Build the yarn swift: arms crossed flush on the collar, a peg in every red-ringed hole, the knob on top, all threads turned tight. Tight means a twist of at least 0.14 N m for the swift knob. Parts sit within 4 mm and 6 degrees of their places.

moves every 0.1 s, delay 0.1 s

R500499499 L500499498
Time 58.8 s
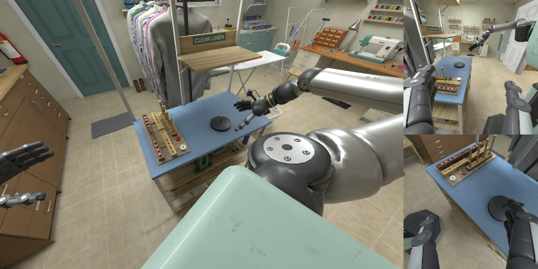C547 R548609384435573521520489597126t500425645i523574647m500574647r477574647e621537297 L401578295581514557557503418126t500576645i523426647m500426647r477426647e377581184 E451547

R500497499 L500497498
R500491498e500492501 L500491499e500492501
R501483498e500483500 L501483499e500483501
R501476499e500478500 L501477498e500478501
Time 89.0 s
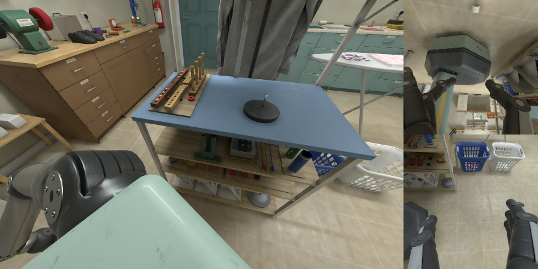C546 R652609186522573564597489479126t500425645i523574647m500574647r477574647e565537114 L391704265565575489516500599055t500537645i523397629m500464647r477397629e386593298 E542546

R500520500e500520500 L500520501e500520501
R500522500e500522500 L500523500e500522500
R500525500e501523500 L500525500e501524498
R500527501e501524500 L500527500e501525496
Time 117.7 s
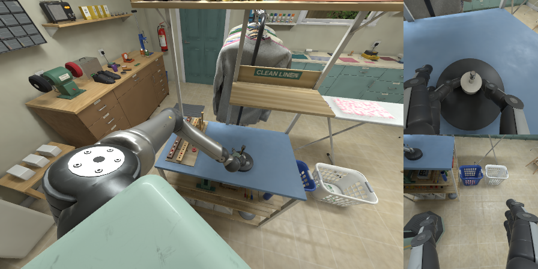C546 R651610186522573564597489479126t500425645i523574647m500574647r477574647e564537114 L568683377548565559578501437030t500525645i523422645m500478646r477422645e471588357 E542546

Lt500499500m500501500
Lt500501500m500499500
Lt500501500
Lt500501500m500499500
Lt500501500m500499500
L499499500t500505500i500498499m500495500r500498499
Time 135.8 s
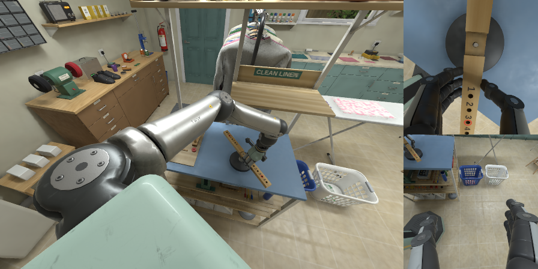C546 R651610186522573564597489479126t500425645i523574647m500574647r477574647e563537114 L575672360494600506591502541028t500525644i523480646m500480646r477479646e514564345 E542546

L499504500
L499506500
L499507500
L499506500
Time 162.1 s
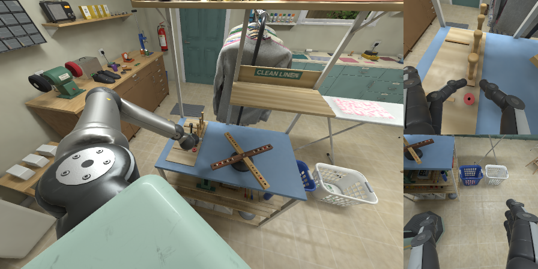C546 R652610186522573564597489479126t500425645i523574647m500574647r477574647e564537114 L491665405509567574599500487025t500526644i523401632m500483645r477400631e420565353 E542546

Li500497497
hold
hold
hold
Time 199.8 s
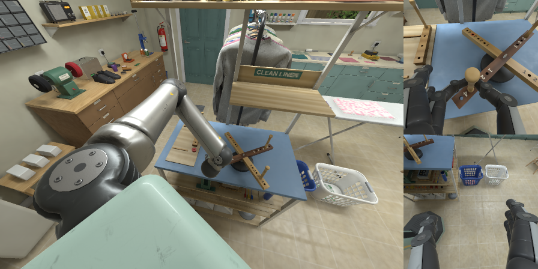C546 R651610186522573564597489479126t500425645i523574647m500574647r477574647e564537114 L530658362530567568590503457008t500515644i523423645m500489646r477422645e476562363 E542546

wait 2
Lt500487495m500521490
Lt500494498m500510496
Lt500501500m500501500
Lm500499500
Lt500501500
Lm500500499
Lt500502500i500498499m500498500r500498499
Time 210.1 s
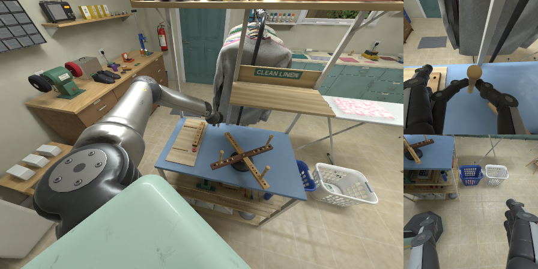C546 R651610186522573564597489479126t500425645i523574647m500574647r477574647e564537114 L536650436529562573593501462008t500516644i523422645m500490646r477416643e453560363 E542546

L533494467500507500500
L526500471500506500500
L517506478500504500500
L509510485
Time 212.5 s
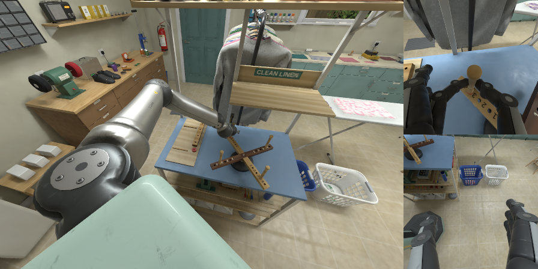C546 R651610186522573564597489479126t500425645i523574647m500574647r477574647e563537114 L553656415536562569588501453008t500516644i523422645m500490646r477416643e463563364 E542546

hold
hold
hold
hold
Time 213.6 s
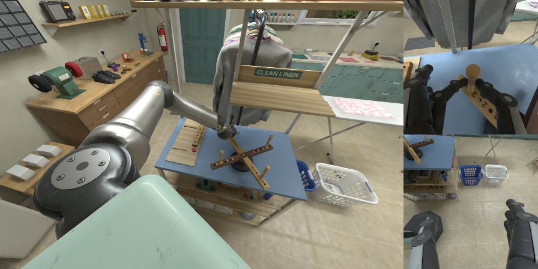C546 R651610186522573564597489479126t500425645i523574647m500574647r477574647e563537114 L553658415536562569588501453017t500520647i523423645m500485649r477419645e463564363 E542546

Lt500537495r500504500
Lt500522494m500478494r500499498
Lt500510496
Lt500507497
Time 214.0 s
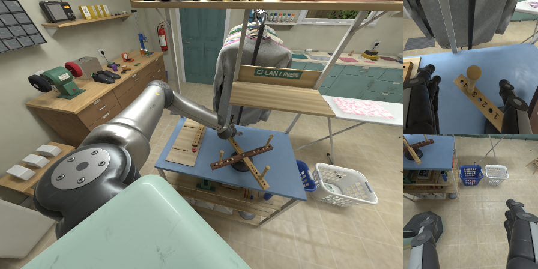C546 R651610186522573564597489479126t500425645i523574647m500574647r477574647e563537114 L553658415536562569588501453119t500569648i523426646m500432649r477428649e463564363 E542546

L496497495t500500498i500504500m500502499r500502499
L492491487t500496499i500507500m500507500r500507500
L485488481496496496500t500492500i500510500m500510500r500510500
L478489478491488491500t500490500i500510500m500510500r500510500
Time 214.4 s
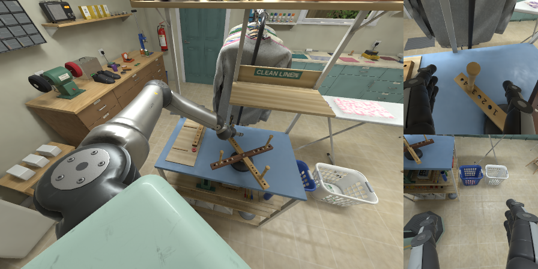C546 R651610186522573564597489479126t500425645i523574647m500574647r477574647e563537114 L552656412536562569588501453123t500571645i523430647m500430647r477430647e461563363 E542546

L472495482485480487500t500490500i500511500m500511500r500510500
L467504490479474484500t500492500i500511500m500511500r500510500
L464511496475468482500t500494500i500511500m500511500r500510500e479505497
L464513497474463482500t500494500i500511500m500511500r500510500
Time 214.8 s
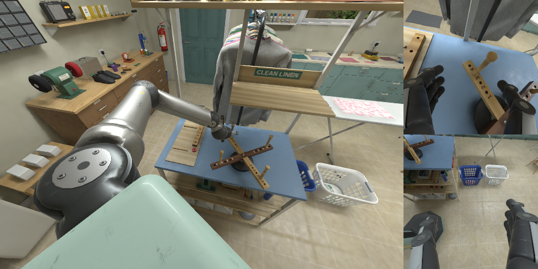C546 R651610186522573565597489479126t500425645i523574647m500574647r477574647e564537114 L540654405530571564595476481100t500561646i523443647m500443647r477442647e449564363 E542546

L464512497475460482500t500494500i500511500m500511500r500510500
L463512497476457483500t500493500i500512500m500512500r500511500
L463512497477454484500t500492500i500512500m500512500r500511500
L464512497478453486500t500491500i500512500m500512500r500511500
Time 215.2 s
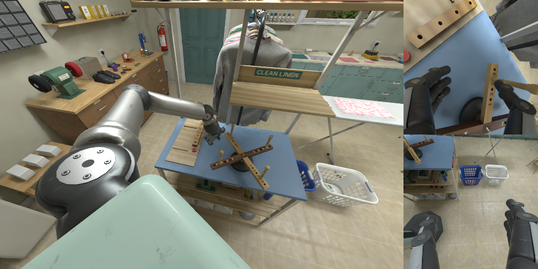C546 R652610186522573564597489479126t500425645i523574647m500574647r477574647e564537114 L524661403518586548576457548081t500555646i523456647m500456647r477454647e442567361 E542546

L464512497479453488500t500490500i500505500m500505500r500511500e493501498
L463512497480453491500t500490500i500505500m500505500r500505500
L464512497481453494500t500490500i500504500m500503500r500505500
L463513497482455496500t500491499r500503499
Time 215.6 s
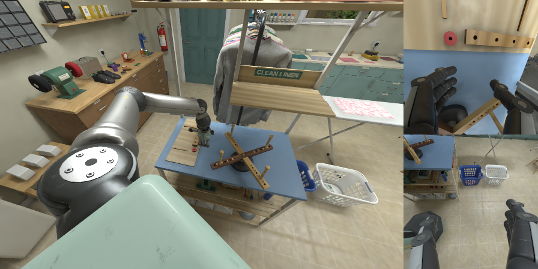C546 R652610186522573564597489479126t500425645i523574647m500574647r477574647e564537114 L509666402508596527514472595062t500545646i523465647m500466647r477466647e438568360 E542546

L466513498485459498500t500490500
L469515498487463500500t500493498i500505499m500505499r500506499
L477518498490472501500t500499500i500501500m500501500r500501500
L487520499494484501500t500498500
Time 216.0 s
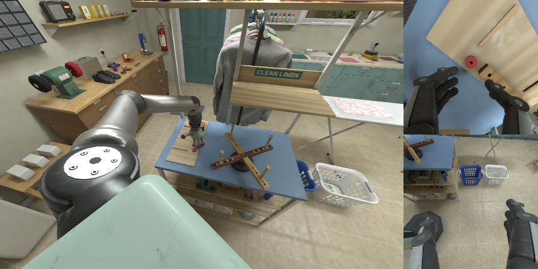C546 R652610186522573564597489479126t500425645i523574647m500574647r477574647e564537114 L494673400501600506453496588049t500535645i523469647m500469647r477469646e437571359 E542546

L495515499498493501500i500498500
L499507499t500498500m500499500
hold
hold
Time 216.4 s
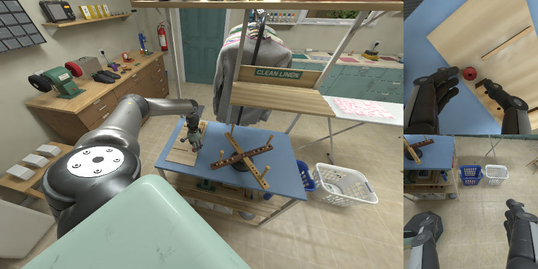C546 R652610186522573564597489479126t500425645i523574647m500574647r477574647e564537114 L490679400499600500440500580047t500534645i523469647m500470647r477470646e439575359 E542546

hold
hold
hold
hold
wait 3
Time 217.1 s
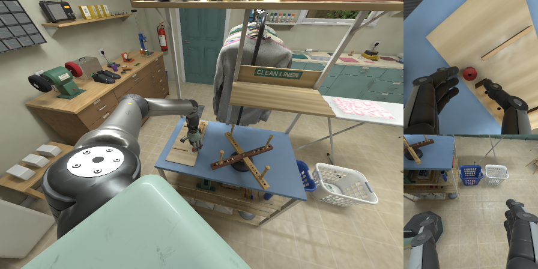C546 R652610186522573564597489479126t500425645i523574647m500574647r477574647e564537114 L490679400499600500440499580047t500533645i523469646m500469647r477470646e439575359 E542546

L499506499
L499512498
L498515498
L499514500
L499512499
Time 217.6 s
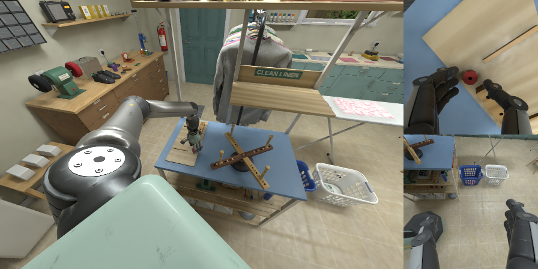C546 R652610186522573564597489479126t500425645i523574647m500574647r477574647e564537114 L490684399499600500440499580047t500533645i523469646m500469647r477470646e440577359 E542546

L499508499
hold
hold
hold
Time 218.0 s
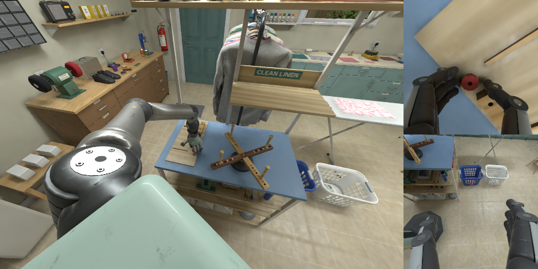C546 R652610186522573564597489479126t500425645i523574647m500574647r477574647e564537114 L490688399499600500440499580047t500533645i523469646m500469647r477470646e441578358 E542546

L499500500t500496500i500503500m500504500r500503500
Lt500493500i500507500m500507500r500507500
Lt500490500i500510500m500505500r500506500
Lt500495500i500505500m500505500r500505500
Lt500495500i500505500m500505500r500505500
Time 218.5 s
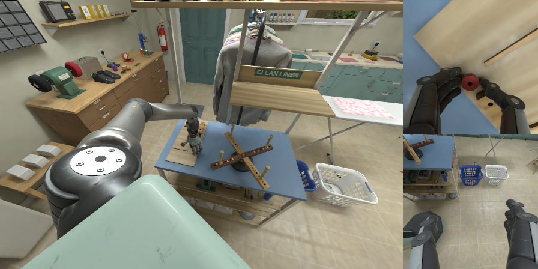C546 R652610186522573564597489479126t500425645i523574647m500574647r477574647e564537114 L490688399499600500440499580035t500527645i523476647m500474647r477475646e441579358 E542546

Lt500497499i500501500m500503500r500502500
Lt500487496i500506499m500507498r500506499
Lt500478491i500510497m500511496r500510497
L500494499i500510497m500513496
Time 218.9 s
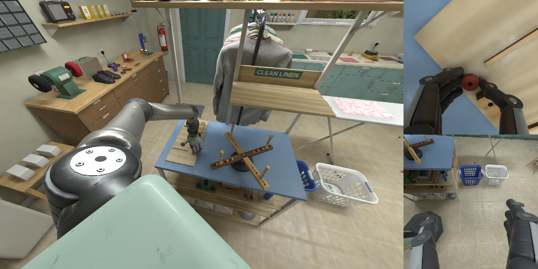C546 R652610186522573564597489479126t500425645i523574647m500574647r477574647e564537114 L490688399499600500440499580029t500522644i523480646m500476647r477480646e441579358 E542546

L500485499t500484494i500508498m500516495r500507498
L499479500t500492498i500502500m500515497r500502500
L499480500t500495500i500499501m500514497r500500501
L500486499t500498500i500496501m500513497r500497501
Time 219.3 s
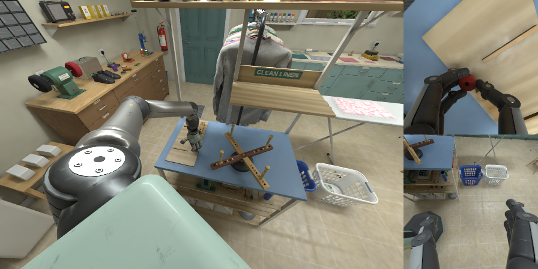C546 R652610186522573564597489479126t500425645i523574647m500574647r477574647e564537114 L490682399499600500440499580027t500517643i523488644m500472648r477487644e439576358 E542546

L499493499t500499500i500495501m500511497r500496501
Lt500501500i500495501m500509498r500495501
Li500496501r500496501
Lt500501500m500507499r500497501
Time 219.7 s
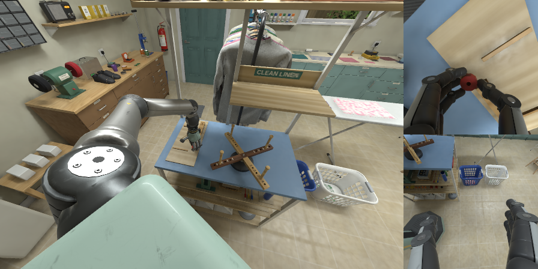C546 R652610186522573564597489479126t500425645i523574647m500574647r477574647e564537114 L490679399499600500440499580029t500521644i523483645m500474647r477483645e438575358 E542546

L503497499t500499500m500508498
L510494497500502499500t500496499m500508498r500499500
L519489494500499500500t500494499i500501500m500508498r500501500e511494504
L525485492500491500500e515495505
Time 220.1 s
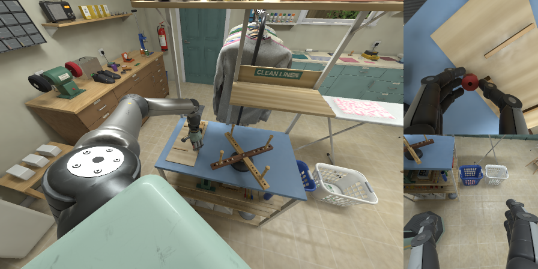C546 R652610186522573564597489479126t500425645i523574647m500574647r477574647e564537114 L493678398500600500441500581029t500523645i523482646m500476647r477481646e439574359 E542546

L531482491500484500500
L534482490500479500500m500507498
L536482490500475500500t500496499m500506498
L536483489500471500500t500498499i500499500r500499500e527494505
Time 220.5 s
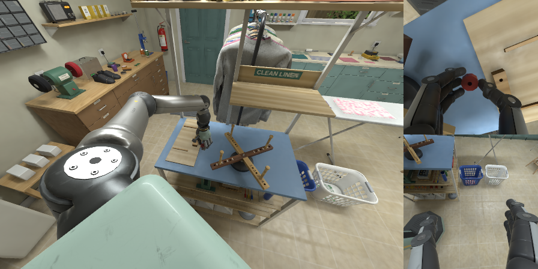C546 R652610186522573564597489479126t500425645i523574647m500574647r477574647e564537114 L507670395500600500422500562029t500522645i523483646m500476647r477482646e446573361 E542546

L536485489500468500500i500498501m500505499e528486505
L536486490500466500500t500499499r500498500e532482505
L537487490500465500500t500498499m500506499e534485503
L537488490500464500500t500496499i500501500r500501500e533488500
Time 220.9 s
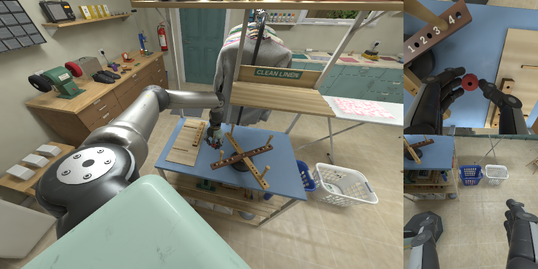C546 R651610186522573564597489479126t500425645i523574647m500574647r477574647e564537114 L524664390499600500402499518030t500523645i523481646m500476647r477481646e459568363 E542546

L537489489500464499500t500494498m500507498e535491500
L538490489501464499500t500492498i500502499e536490498
L538493489501465500500t500493498e540488495
L538494489500467500500t500494499e541488492
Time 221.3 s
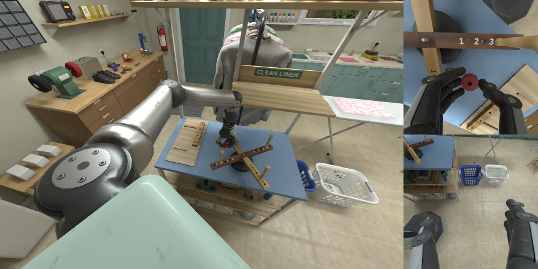C546 R651610186522573564597489479126t500425645i523574647m500574647r477574647e563537114 L541659385500600500407500464028t500522645i523482646m500476647r477482646e474563363 E542546

L538496489500469499500t500496499m500506499e540493491
L538498489500471499500i500499500e539498488
L532502491501474499500t500497499r500499500e534504488
L524508494501476500500t500498499e529511487
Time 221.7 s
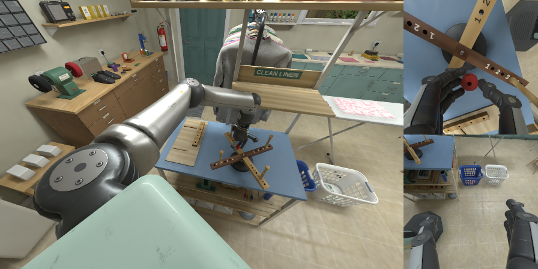C546 R651610186522573564597489479126t500425645i523574647m500574647r477574647e563537114 L558659380500600500432500426029t500522645i523483646m500475647r477482646e491560359 E542546

L514513496500481499500m500506498e520513491
L506514498500488499500r500499500
L501510500501494499500t500496499m500507498
Lt500494499i500501500m500507498r500501500
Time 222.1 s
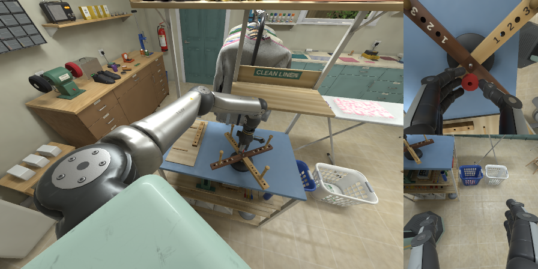C546 R651610186522573564597489479126t500425645i523574647m500574647r477574647e563537114 L564664379500600500453500412029t500523645i523482646m500476647r477481646e499565354 E542546

L498500499500500500500t500493498m500508498r500502499
Lt500493498i500502500
Li500501500m500507498r500501500
Lt500495499
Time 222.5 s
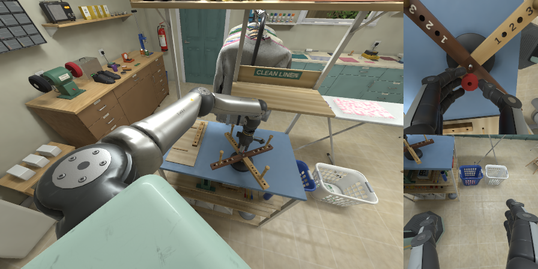C546 R651610186522573564597489479126t500425645i523574647m500574647r477574647e563537114 L564665379500600500453500412028t500522645i523483646m500476647r477482645e500566354 E542546

Lt500496499i500499500m500506498
L498499501r500499500
Lt500497499
L498499500t500498500m500506499
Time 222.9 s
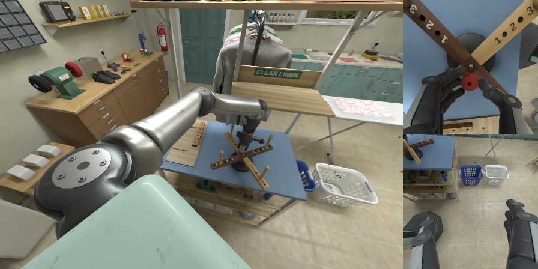C546 R651610186522573564597489479126t500425645i523574647m500574647r477574647e563537114 L564665379500600500453500412029t500522645i523483646m500476647r477482646e500566354 E542546

hold
Lt500496499m500507498
hold
Lt500496499m500506499
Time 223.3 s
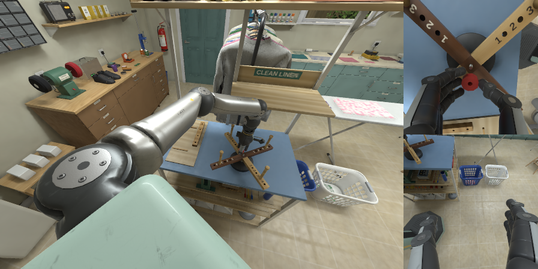C546 R651610186522573564597489479126t500425645i523574647m500574647r477574647e563537114 L564665379500600500453500412029t500523645i523482646m500476647r477481646e500566354 E542546

Li500499500m500505499
hold
hold
L503501497t500497499
L508502495m500506498
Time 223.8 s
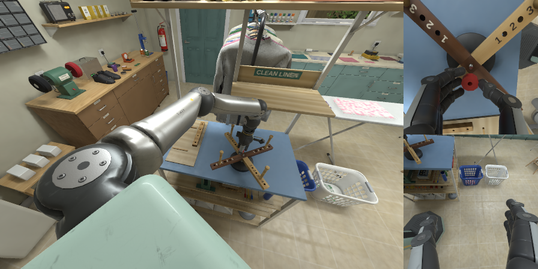C546 R651610186522573564597489479126t500425645i523574647m500574647r477574647e563537114 L564665379500600500453500412029t500523645i523482646m500476647r477481646e500566354 E542546

L510503494
L508503495
L504502496t500495499
L500501499i500501500
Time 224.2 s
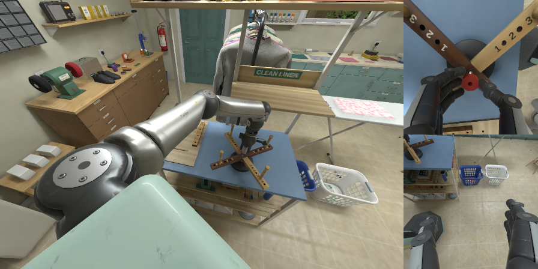C546 R651610186522573564597489479126t500425645i523574647m500574647r477574647e563537114 L568667377500600500453500412029t500523645i523482646m500477647r477481646e504567352 E542546

L498503500t500494498m500507498r500501500
L498505500
L498507500t500496499m500506499
L499507500r500499500
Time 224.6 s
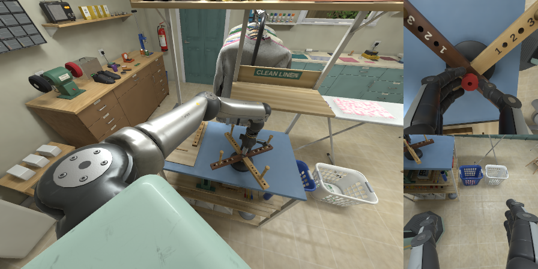C546 R651610186522573564597489479126t500425645i523574647m500574647r477574647e563537114 L568668376500600500453500412028t500522645i523482646m500476647r477482646e505568351 E542546

L499505500
Lt500497499i500499500
Lm500505499
hold
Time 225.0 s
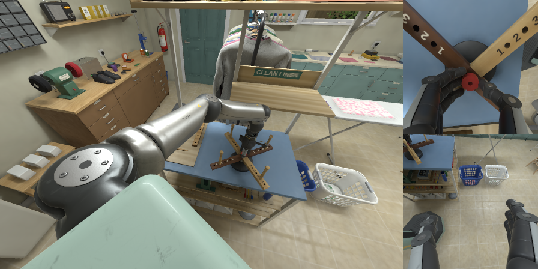C546 R651610186522573564597489479126t500425645i523574647m500574647r477574647e563537114 L568670377500600500453500412028t500523645i523482646m500477647r477481646e505569351 E542546

L498500500500503500500
L498500500500522500500t500495499m500506499
L498500500500542500500i500501500r500501500
L498499500500551500500t500494498
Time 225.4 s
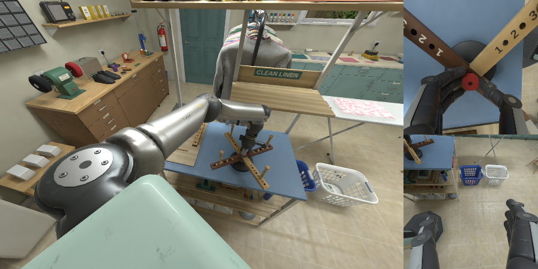C546 R651610186522573564597489479126t500425645i523574647m500574647r477574647e563537114 L568670377500600500441500419028t500523645i523482646m500477647r477481646e506569351 E542546

L498500500500553501500e507488498
L498500501500553501500t500495498
L498499501499552500500t500497499m500505498
L498500501499552500500i500499500r500499500
